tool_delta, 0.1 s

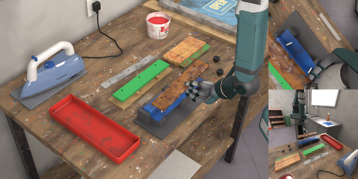R 179 837 931, -82 10 57, 15 99 5, 3, tips 15 39 124, 20 58 125, 5 57 124. Base. Camera 955, -1 67 74, 100 1 0

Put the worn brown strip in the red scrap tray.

R476478519492485489497t502519492i500486494m500494497 B500500500
